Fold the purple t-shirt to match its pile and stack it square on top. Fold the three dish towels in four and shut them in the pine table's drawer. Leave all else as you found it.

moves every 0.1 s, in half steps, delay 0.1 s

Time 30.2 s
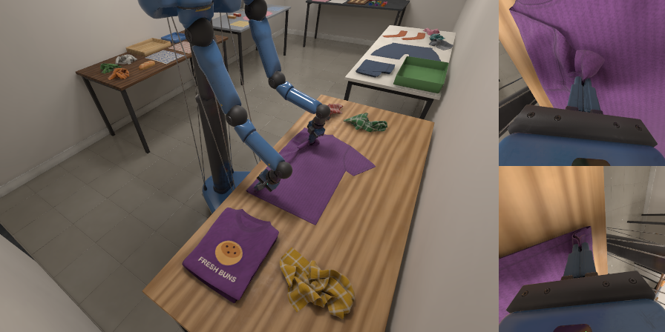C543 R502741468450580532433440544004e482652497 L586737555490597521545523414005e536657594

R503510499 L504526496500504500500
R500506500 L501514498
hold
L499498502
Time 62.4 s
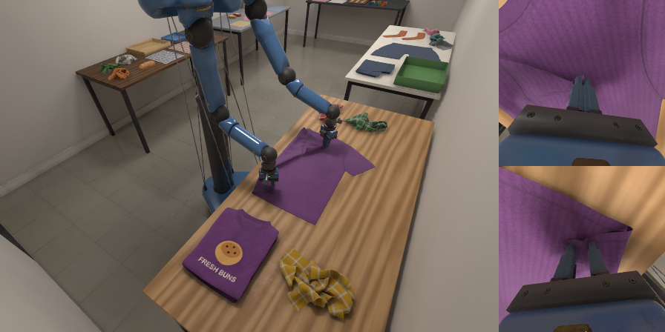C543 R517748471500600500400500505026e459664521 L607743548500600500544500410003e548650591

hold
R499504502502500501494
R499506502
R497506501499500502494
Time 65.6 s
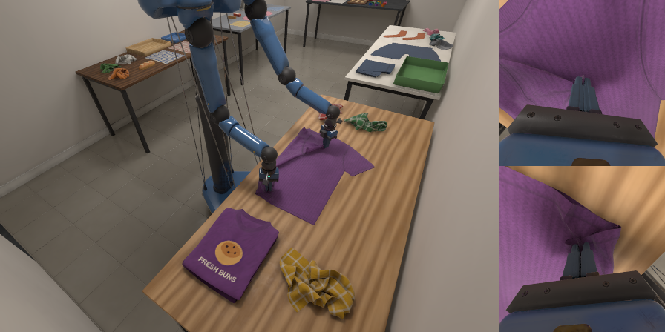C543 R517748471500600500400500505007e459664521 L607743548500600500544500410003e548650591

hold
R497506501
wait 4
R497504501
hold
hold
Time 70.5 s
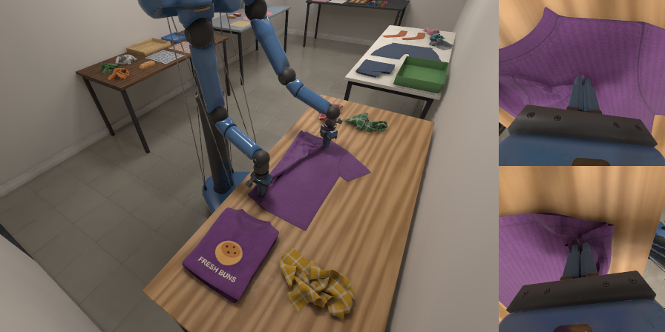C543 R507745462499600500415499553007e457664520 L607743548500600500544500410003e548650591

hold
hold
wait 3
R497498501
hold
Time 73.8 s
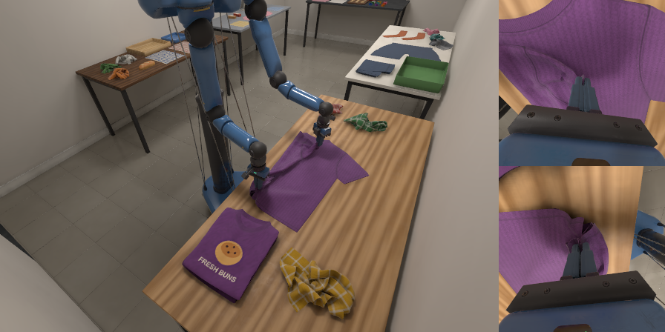C543 R504733463500600500416499555007e454665524 L595733542500600500548500412003e537656594

R500500500
R500506500
R500514500
R497520501498502499500
R497526501
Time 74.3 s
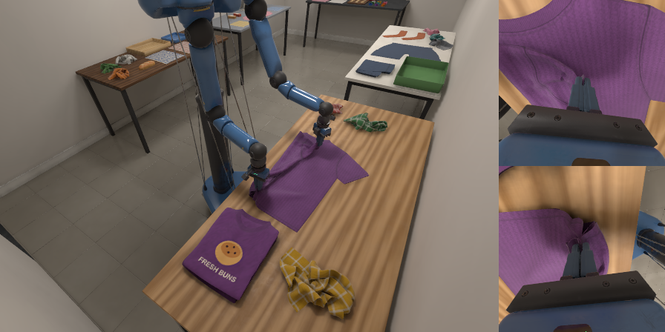C543 R504735463500600500416500555007e454665524 L595734542500600500548500412003e537656594

R496528503
R497528501
R497528501
R499526502
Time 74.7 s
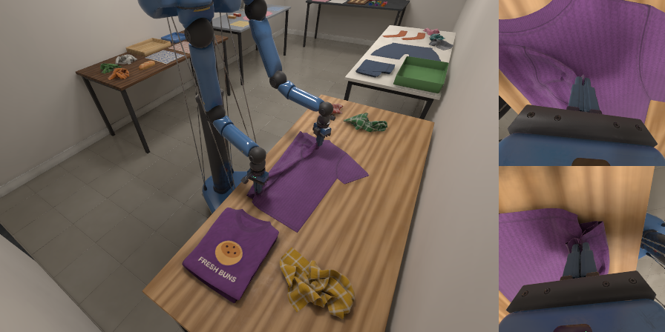C543 R503742464500600500417500555006e454665524 L595733542500600500548500412003e537656594

R499520502
R499514502
hold
R498502499
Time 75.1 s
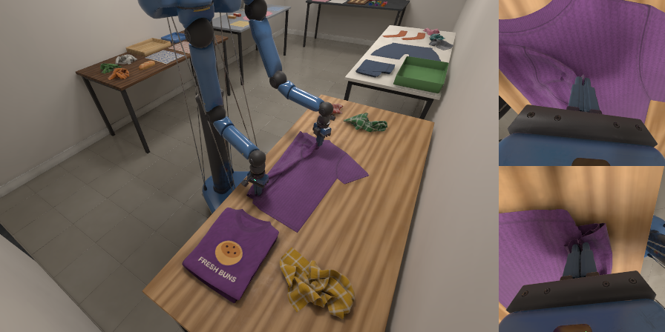C543 R503746464500600500417500555006e454665523 L595734542500600500548500412003e537656594

hold
R500500500
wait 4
R499502502
hold
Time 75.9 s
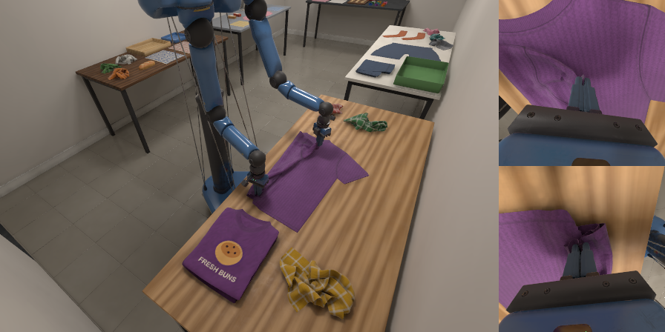C543 R503746464500600500417500555006e454665523 L595733542500600500548500412003e537656594

hold
R500500500500500500508
hold
hold
hold
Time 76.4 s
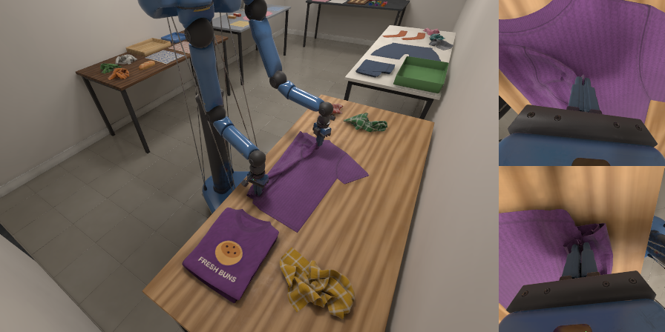C543 R503746464500600500417500555014e454665523 L595734542500600500548500412003e537656594

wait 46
R500500500500500500506
hold
hold
hold
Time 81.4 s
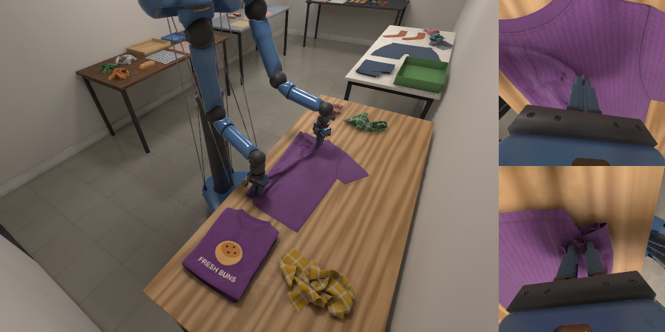C543 R503746464500600500417500555020e454665523 L595733542500600500548500412003e537656594

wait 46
R498498499500500500506
hold
R500500500
hold
R500500500500500500506
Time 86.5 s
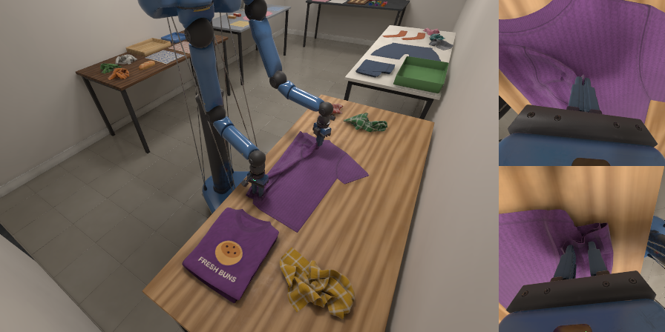C543 R503746464500600500417500555026e454665523 L595734542500600500548500412003e537656594

hold
R500500500500500500506
R500502500
R500502500500500500506
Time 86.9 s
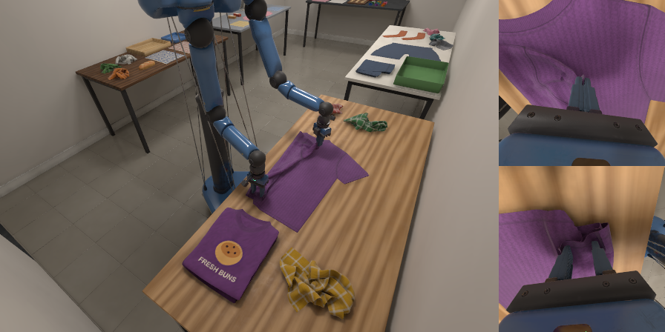C543 R503746464500600500417500555038e454665523 L595734542500600500548500412003e537656594

hold
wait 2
R500502500
hold
hold
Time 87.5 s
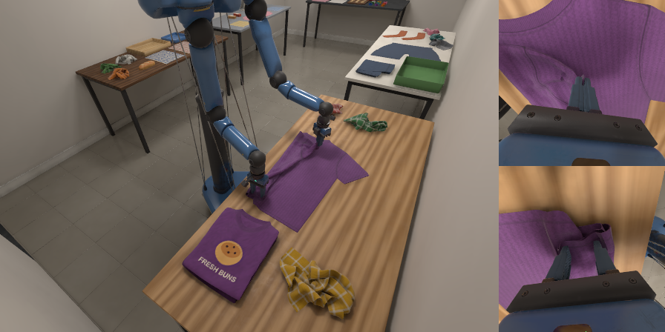C543 R503747464500600500417500555044e455665523 L595733542500600500548500412003e537656594

hold
R499492502
R499482502
R499474502501498498500
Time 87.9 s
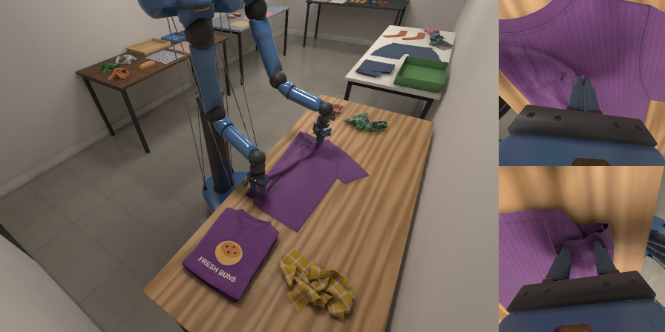C543 R503745464500600500417500555044e454665523 L595734542500600500548500412003e537656594

R500466500
R498464499
R499466497
R499466493
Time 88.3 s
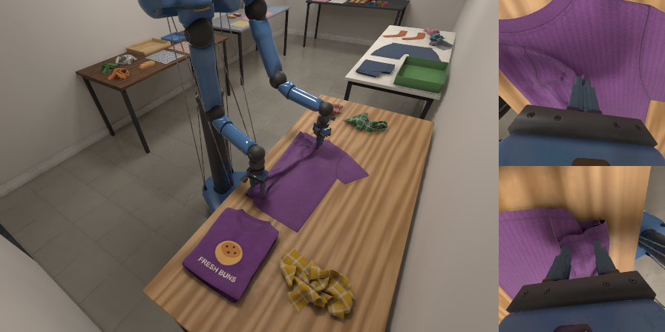C543 R503738464501600500416501555044e453665525 L595733542500600500548500412003e537656594

R500466491
R500474491
R499484493
R500492496
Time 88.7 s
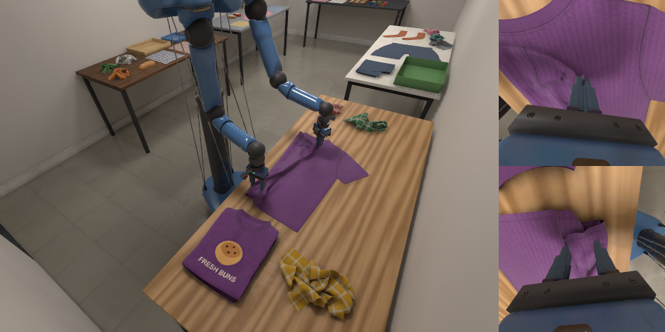C543 R503732462501600500416501555044e453665525 L595734542500600500548500412003e537656594

R501496498
hold
hold
R504506502
R509512500500500500496
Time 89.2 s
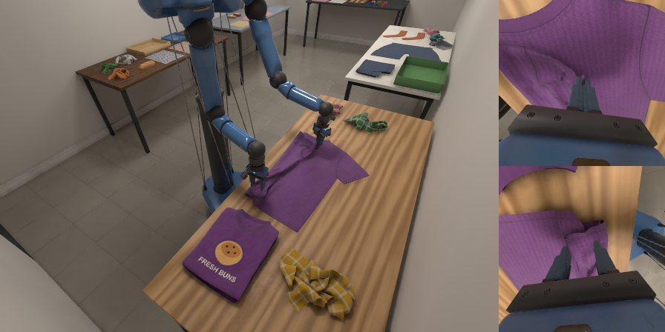C543 R503731462501600500416501555044e453665524 L595733542500600500548500412003e537656594

R512518499
R513522500499500502493
R513524502
R511524501
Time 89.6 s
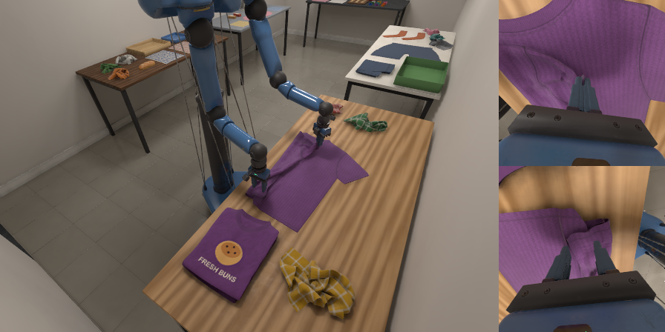C543 R505735462500600500416500555044e455665523 L595733542500600500548500412003e537656594

R508524502
R508524502
R505526503
R504526502
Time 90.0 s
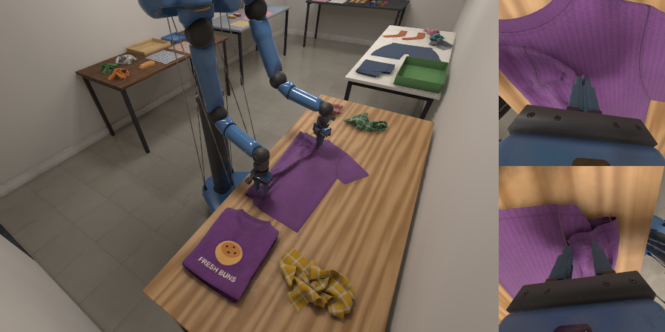C543 R508741462500600500416500555037e457664521 L595734542500600500548500412003e537656594

R504520502
R502514501500500500497
R499506502500500500509
hold
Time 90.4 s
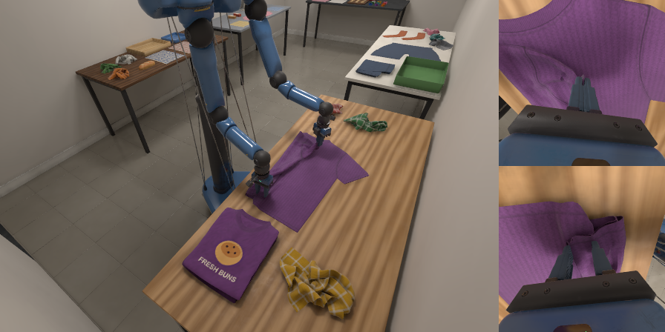C543 R508746462500600500416500555037e458664520 L595734542500600500548500412003e537656594

R500500500
R500500500
hold
hold
R500500500500500500490
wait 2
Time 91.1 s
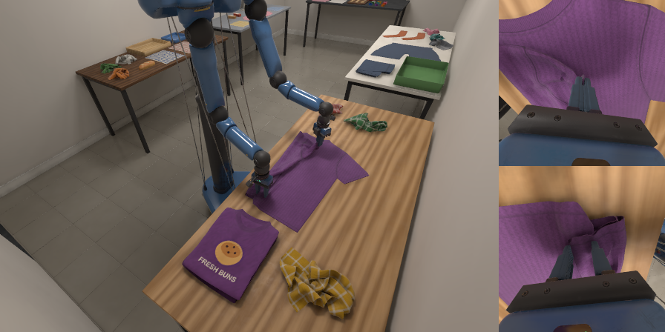C543 R508746463500600500416500555036e458664520 L595734542500600500548500412003e537656594

hold
hold
hold
R500498500500500500490
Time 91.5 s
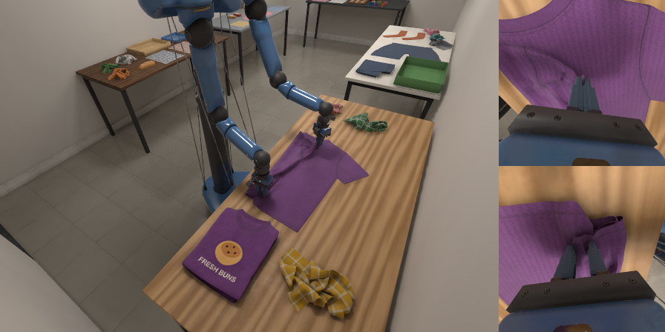C543 R508746463500600500416500555026e458664520 L595733542500600500548500412003e537656594

R500498500500500500490
hold
hold
R500500500500500500492
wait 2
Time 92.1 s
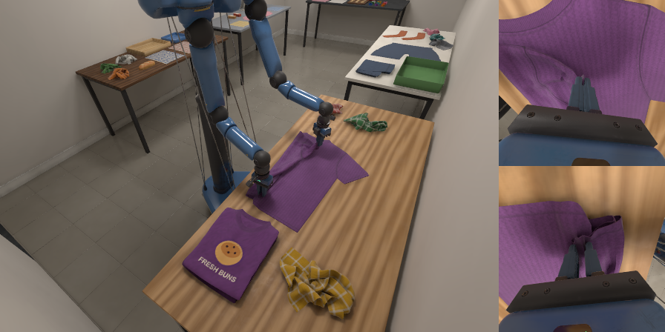C543 R508746463500600500416500555017e458664520 L595734542500600500548500412003e537656594

hold
R500500500500500500495
hold
hold
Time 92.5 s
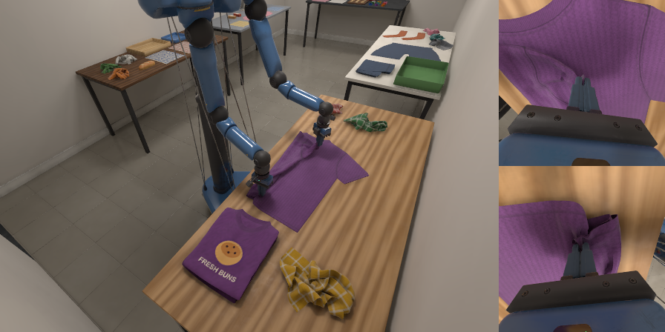C543 R508746463500600500416500555005e458664520 L595733542500600500548500412003e537656594

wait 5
R497496501
R493488501
R490482502
R489478504
R488476505
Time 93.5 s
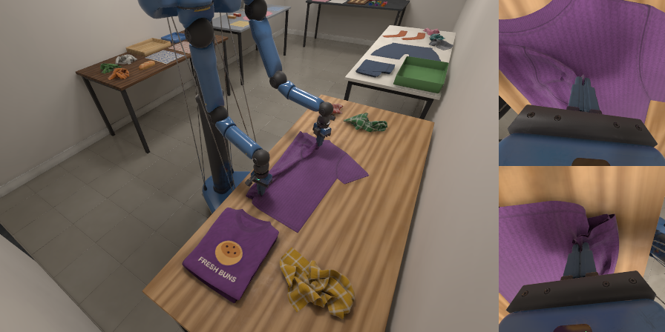C543 R507743463500600500416500555005e456665522 L595734542500600500548500412003e537656594

R489476504501500498500
R492480503
R495486502
hold
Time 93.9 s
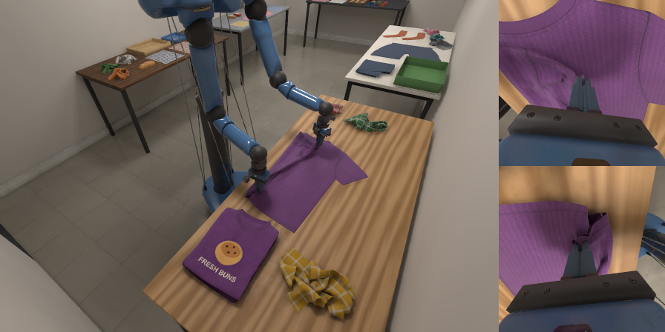C543 R505738464501600500416501555005e454665524 L595733542500600500548500412003e537656594

R498498499
hold
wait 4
L490502497
L480504495
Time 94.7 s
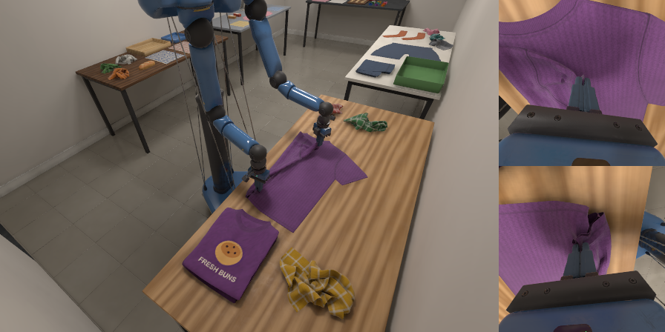C543 R505738464501600500416500555005e454665524 L595734542500600500548500412003e537656594

L473508491
L468512488
L466516487
L470518489
